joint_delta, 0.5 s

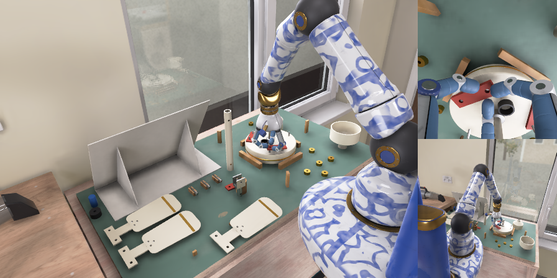R joints -3 39 -15 107 12 36 -19, 504 -77 96, -2 -4 -100, 100 1 -2, 21, tips 0 -21 133, 12 7 129, -18 11 133. Torso joints 567. Base. Camera -173 625 733, 72 -47 -52, -58 -81 -8

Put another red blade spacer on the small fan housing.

R503515505499504485499486t500505497i500500500m506492495 B500500500
